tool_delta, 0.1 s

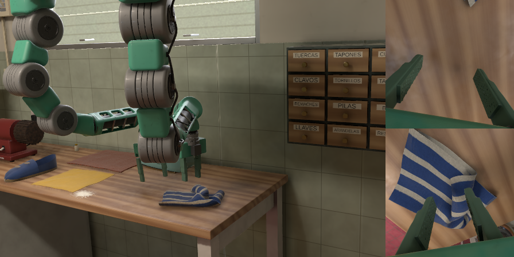R -29 505 1574, 0 100 0, 79 0 62, 48. L -177 542 1734, 10 98 -16, -86 1 -51, 87. Base. Camera 579, -1 20 98, 100 5 0

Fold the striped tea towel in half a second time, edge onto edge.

R494508501499500522500 L505481503497498516514 B500500500
